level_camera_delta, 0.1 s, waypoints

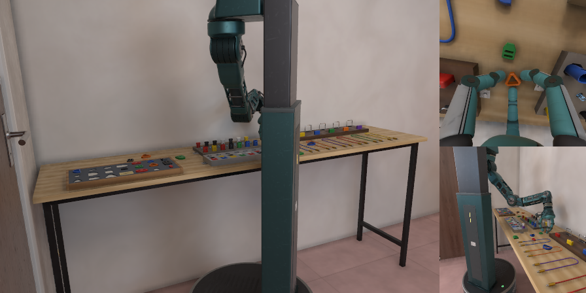R 233 411 1769, 0 100 0, -100 0 -4, 33, tips 0 -24 152, 21 12 152, -21 12 152. Base. Camera 426, -1 24 97, 100 3 0

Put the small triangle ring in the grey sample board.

R500501500500499500501t500500500i501500500m499501500 B500500500
